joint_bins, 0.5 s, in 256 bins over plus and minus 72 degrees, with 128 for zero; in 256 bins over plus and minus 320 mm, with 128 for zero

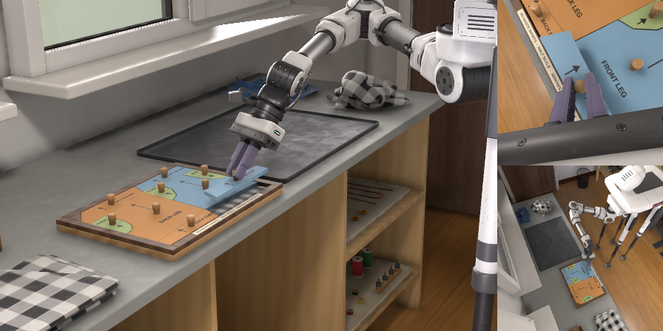R joints 33 103 -96 128 -103 42 31, 608 325 83, 19 59 -78, 95 -30 0, 14. Torso joints 535. Base. Camera -329 1658 670, 53 -78 -33, -83 -55 -3

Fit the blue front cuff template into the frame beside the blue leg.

127 125 125 129 121 128 132 0 128 128 128 128
